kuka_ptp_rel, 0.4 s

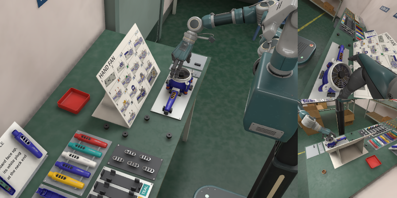R joints 57 83 -79 94 124 -57 -82, 423 -362 867, 0 1 -100, 27 96 0, 96, tips 12 -22 119, 22 110 122, 4 118 123, -10 44 56, -22 42 51. Torso joints 710. Base. Camera 184 906 1963, 21 -66 -72, -94 -35 5

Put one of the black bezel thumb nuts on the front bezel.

PTP_REL {A1 0.19, A2 0.08, A3 0.23, A4 0.16, A5 -0.12, A6 -0.29, A7 0.35}
